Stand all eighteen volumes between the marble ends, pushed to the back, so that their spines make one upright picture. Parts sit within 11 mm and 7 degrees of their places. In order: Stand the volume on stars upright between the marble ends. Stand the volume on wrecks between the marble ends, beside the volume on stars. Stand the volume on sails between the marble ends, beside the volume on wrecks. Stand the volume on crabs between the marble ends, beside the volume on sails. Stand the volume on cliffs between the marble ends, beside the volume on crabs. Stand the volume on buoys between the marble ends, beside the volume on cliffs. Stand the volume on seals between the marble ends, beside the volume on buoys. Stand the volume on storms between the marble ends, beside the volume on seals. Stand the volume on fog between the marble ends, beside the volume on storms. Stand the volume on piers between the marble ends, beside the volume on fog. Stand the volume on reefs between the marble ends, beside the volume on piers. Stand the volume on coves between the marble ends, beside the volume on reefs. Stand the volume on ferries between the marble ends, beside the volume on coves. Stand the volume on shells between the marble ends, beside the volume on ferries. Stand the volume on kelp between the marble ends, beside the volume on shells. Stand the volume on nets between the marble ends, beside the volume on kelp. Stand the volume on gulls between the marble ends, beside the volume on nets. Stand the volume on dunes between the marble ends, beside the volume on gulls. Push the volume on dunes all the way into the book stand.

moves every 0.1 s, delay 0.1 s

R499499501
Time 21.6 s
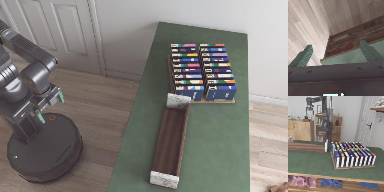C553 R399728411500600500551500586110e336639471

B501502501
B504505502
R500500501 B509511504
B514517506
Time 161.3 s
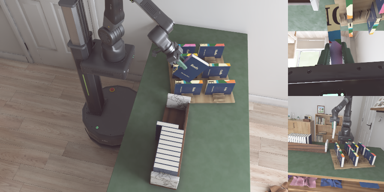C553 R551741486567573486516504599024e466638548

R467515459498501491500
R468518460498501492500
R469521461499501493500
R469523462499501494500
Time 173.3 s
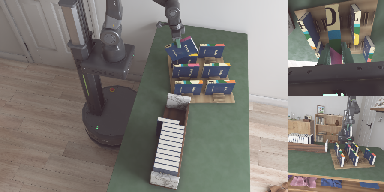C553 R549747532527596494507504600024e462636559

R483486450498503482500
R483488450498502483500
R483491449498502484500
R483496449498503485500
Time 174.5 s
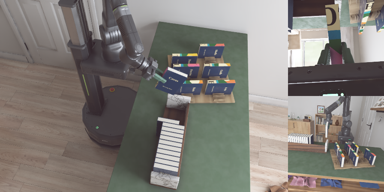C553 R526750470579559484518502598024e462640533

R484530462499502491500
R486533465499501491500
R488536467498501490500
R490540470498501490500
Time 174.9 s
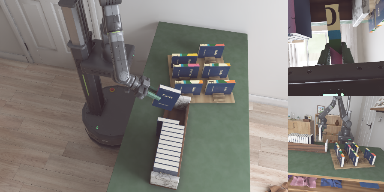C553 R519763452586547481520501598024e462651506

R491541473499502490500
R492539477499502490500
R493534481499501491500
R496523489
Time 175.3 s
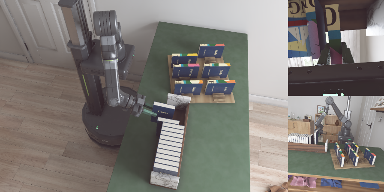C553 R515781440592533479523500597024e458671481

R498511495500501497500
hold
hold
hold
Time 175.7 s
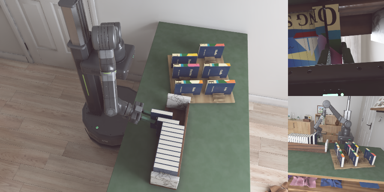C553 R514788437593528478523499597024e456680474

hold
hold
R500499501499499499500
R501499502
R501499502500500499500
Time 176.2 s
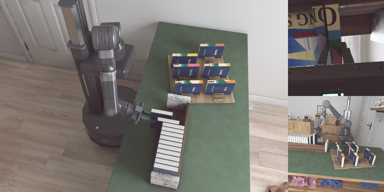C553 R514788436594528478523500597024e456680474

hold
hold
hold
R502503495499501500500
R505507490
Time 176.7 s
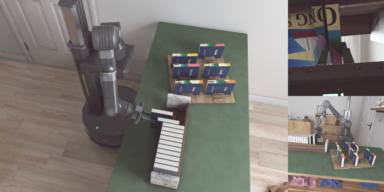C553 R514788437594528478523499597024e456680474

R509506490499501500500
R512503493
R513500496
R514500496
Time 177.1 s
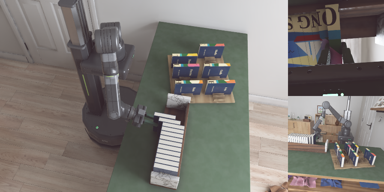C553 R518790433593528478523500597024e459683472

R513501496
R511501497
R506500498
hold
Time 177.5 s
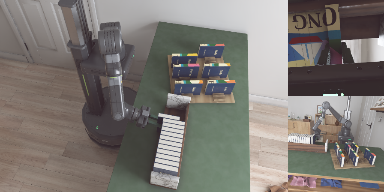C553 R523791432593528478523500597024e462684471

hold
R501500499499501500510
R501500499499501500509
hold
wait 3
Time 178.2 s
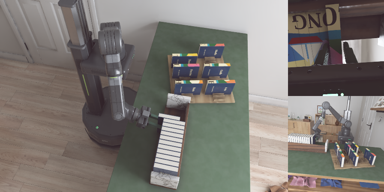C553 R523791431593528477523501597033e462684471

R499499501500501501500
R491495503500500502500
R480490506500500503500
R471486509501500505500
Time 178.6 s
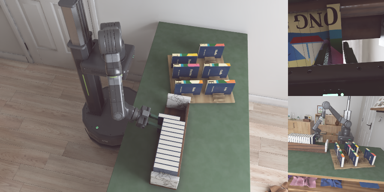C553 R522791431593529477524501597033e462683472

R469485511501499508500
R480486515501498512500
R494488520502498516500
R509488530502498518500
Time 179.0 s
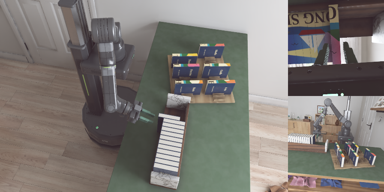C553 R511785435590537478523502597033e456672480

R517488539502497519500
R523488545502497520500
R525488547502497520500
R526490548503498520500
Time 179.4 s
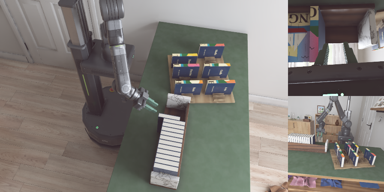C553 R516780451576563483518505598033e466656499

R526492548503498519500
R526493547502497519500
R525494546502497519500
R526495544502498518500
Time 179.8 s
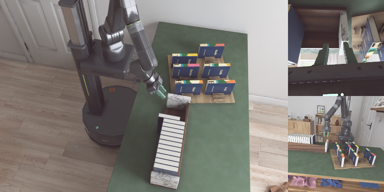C553 R528776471555583488513505599033e478646522

R526497544502499518500
R526499545502498518500
R526500546502498519500
R527500546502498519500
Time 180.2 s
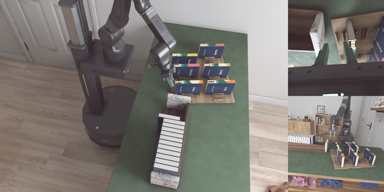C553 R540775490531595493508505600033e486644537

R527500547502498519500
R527501547502498519500
R527501547502498519500
R527499546503498519500
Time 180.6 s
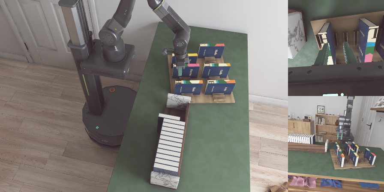C553 R550775507507600496504504600033e498648546

R525498545503498518500
R520497538503498515500
R513497528502499511500
R506497515
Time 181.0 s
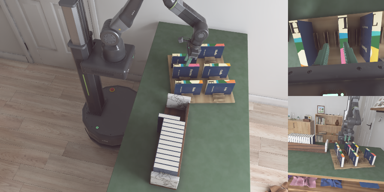C553 R563774528477597499500501600033e512655553

R501499505501500501500
hold
hold
hold
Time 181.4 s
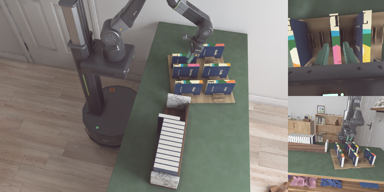C553 R565774532473596500499500600033e515657555

R499499500
hold
R498499499
hold
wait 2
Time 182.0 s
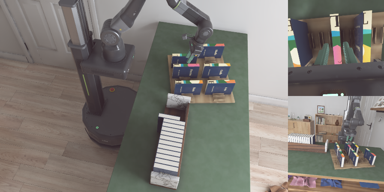C553 R565774532473596500499500600033e515656554

R499513500
R499527500
R499533500
R499531500500500500500
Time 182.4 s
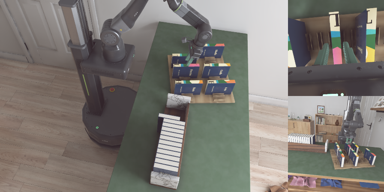C553 R565781532472596500499500600033e518659554

R498525500
R499519500
R499510500
hold
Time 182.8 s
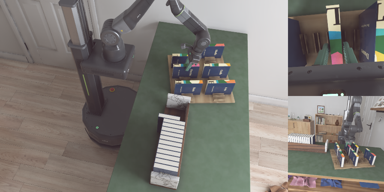C553 R565791532472596500499500600033e524664553

hold
hold
R499499500500500500467
hold
hold
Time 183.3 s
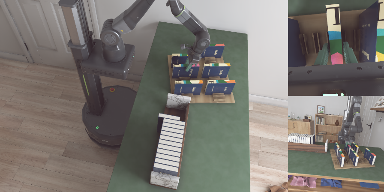C553 R565792532472596500499500600031e525665553

hold
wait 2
R499493500
R499483500
R498469500500500498500
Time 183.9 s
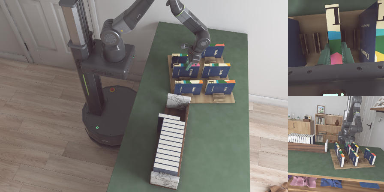C553 R565791532472596500499500600024e524664554

R495455500499500494500
R490449497499501490500
R485451491498502485500
R480459481498503483500
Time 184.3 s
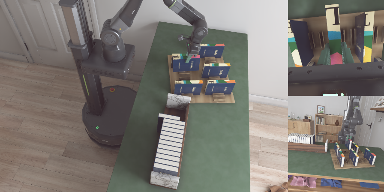C553 R562772531483599499500501600024e510653555

R476467472498502483500
R474475465498502483500
R473480461498502482500
R472482459498502482500
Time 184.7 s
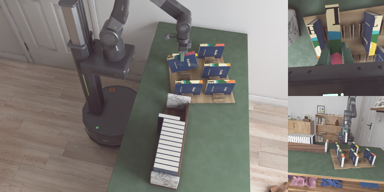C553 R552759518510599496505504600024e486642553

R471482458498503483500
R471482459498503483500
R471482459498502483500
R472482459497502482500
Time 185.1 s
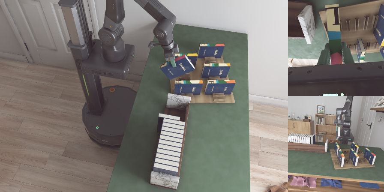C553 R539752501535593493509504600024e468637552

R472483458497503482500
R471487457498503483500
R472491456498502483500
R475499456498502483500
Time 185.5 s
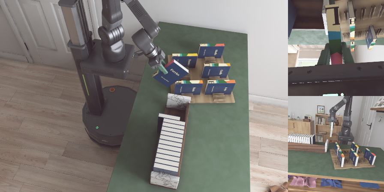C553 R527746482558580488514504599024e459636552

R478510457498502483500
R483522460497502485500
R489533465497502487500
R494540470498501488500
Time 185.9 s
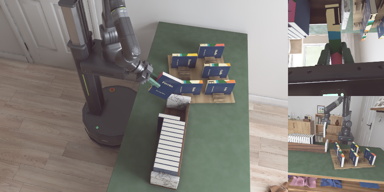C553 R518752465575564484518504598024e461639535

R496543473499501488500
R497543475499502487500
R498542475498502485500
R498541476498502484500
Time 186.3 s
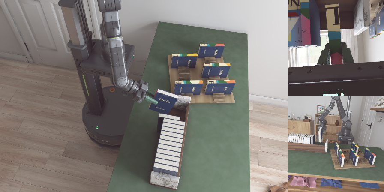C553 R516771452585549480521502598024e462653504

R499539477498501484500
R500530483498501487500
R500518491499501492500
R500507498
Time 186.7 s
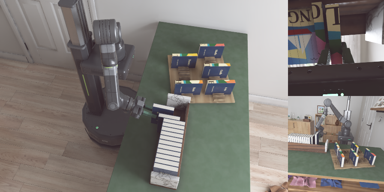C553 R516786442593530477524501597024e458675478

hold
R501499502500500499500
R500499501
hold
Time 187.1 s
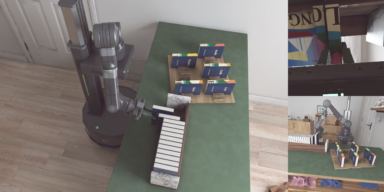C553 R516787442593529477524500597024e457678475

R501501498499499499500
R504506494499499498500
R507508492
R510506493
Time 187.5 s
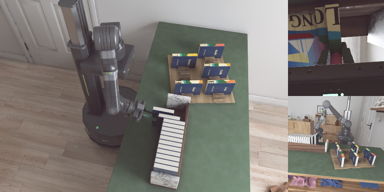C553 R517789440594527477523500597024e458680474

R513501495
R514500496
R514500497
R512501497
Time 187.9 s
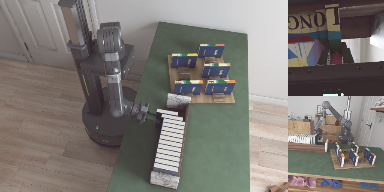C553 R522790438594527478523500597024e461683472

R508501498
hold
hold
R501500499500501500510
R501500499500501500509
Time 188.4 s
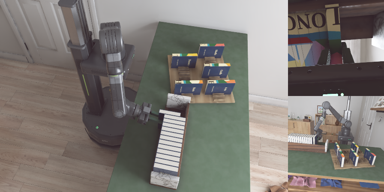C553 R524791437594527478523500597024e463683472

hold
hold
R500500501
R491496504500500501500
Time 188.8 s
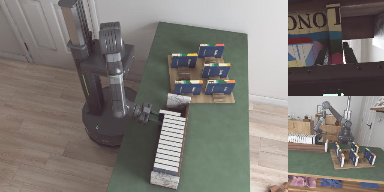C553 R524791437594527477524500597033e463683472

R480490506500499503500
R471483508500499505500
R470479509501499508500
R479474512502499512500
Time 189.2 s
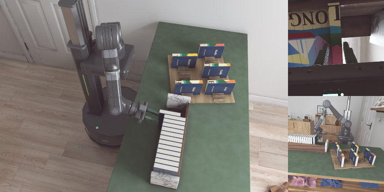C553 R517787439593530478523501597033e459678475

R491471514502498516500
R502472523502497519500
R509476532502497519500
R516482542502498517500
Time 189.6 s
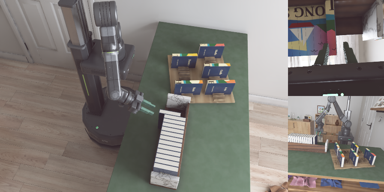C553 R512776445584550482520503598033e460659494

R521490548501498516500
R524495551501498514500
R526497551502498513500
R527498550502498513500
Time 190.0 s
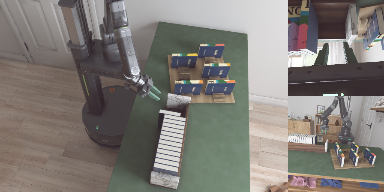C553 R520771464571569485516505599033e468647516

R528498549501498513500
R529498548501498513500
R530499546502499513500
R531499544502499512500
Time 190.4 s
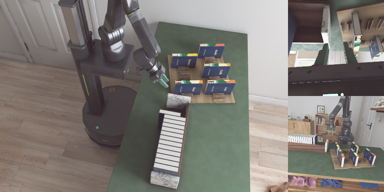C553 R531770483558580488513505599033e475642534

R531499542501499512500
R532500542501499513500
R535500542502499513500
R536500541502499513500
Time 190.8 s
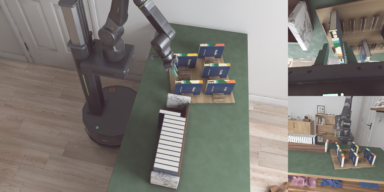C553 R546770503540591492509505599033e483642545

R536501540502499513500
R536501539502498513500
R537501539502498513500
R537500540502498514500
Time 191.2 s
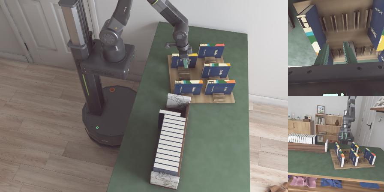C553 R563770520521598495506504600033e494645552

R536500540502498514500
R536500540502498513500
R536500540502498513500
R536500540502499513500
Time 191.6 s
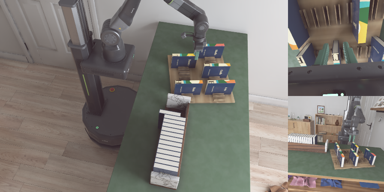C553 R579771537501600497503503600033e510653558

R536500540502499513500
R535501540502498511500
R534502541502498509500
R532504543501499507500
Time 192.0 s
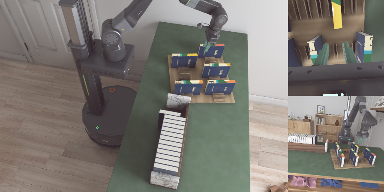C553 R595771554482598499501501600033e527666566

R531505543501500505500
R526506540501500503500
R520506532
R511503518
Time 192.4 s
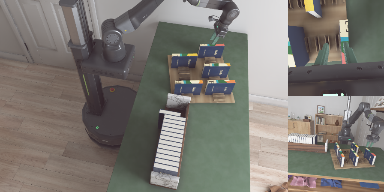C553 R608773571474597500500500600033e539681575

hold
R499499499
hold
hold
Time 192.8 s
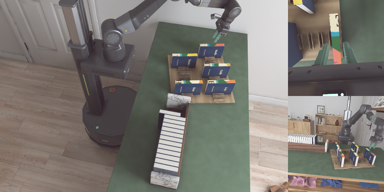C553 R612774577473596501500499600033e541685577

hold
R499512499500500501500
R499525498499500501500
R499532498
R498529499
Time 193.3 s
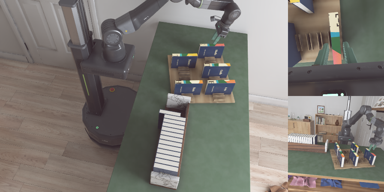C553 R612780577472596500500500600033e543688577

R498524499
R499517499
R499509499
hold
